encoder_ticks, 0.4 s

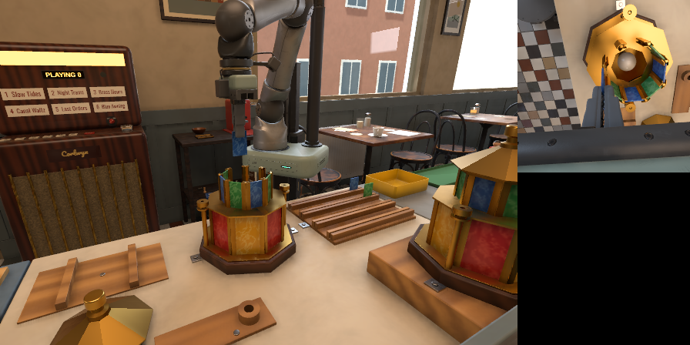R joints -55 31 -53 92 26 70 34, 537 158 256, 0 0 -100, 60 80 0, 2. Torso joints 536. Base. Camera 1059 485 362, -84 -45 -32, -47 89 -2
1420,2400,1447,3099,2342,2844,2436,2,536,0,0,2048

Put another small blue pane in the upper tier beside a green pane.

1444,2424,1460,3098,2359,2824,2416,0,536,0,0,2048
